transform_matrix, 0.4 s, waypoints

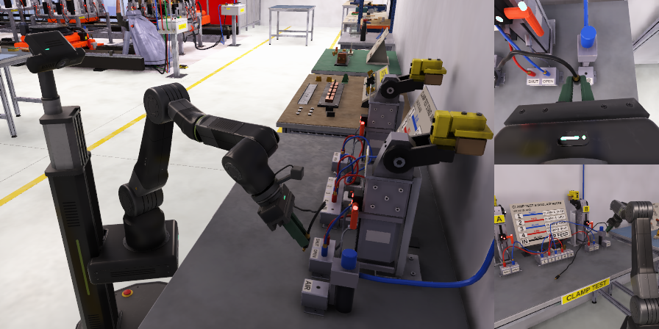R 483 -549 1007, 57 -21 -79, -35 -94 0, 14. Base. Camera 249 -1301 1548, 13 90 -42, 99 -14 -1
matrix: 0.744 -0.351 0.569 0.483 -0.278 -0.937 -0.214 -0.549 0.608 0.001 -0.794 1.007; gripper: 0.014
base: 0.000 0.000 0.000

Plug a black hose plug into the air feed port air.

matrix: 0.630 -0.470 0.618 0.508 -0.329 -0.882 -0.336 -0.586 0.704 0.008 -0.710 0.956; gripper: 0.000
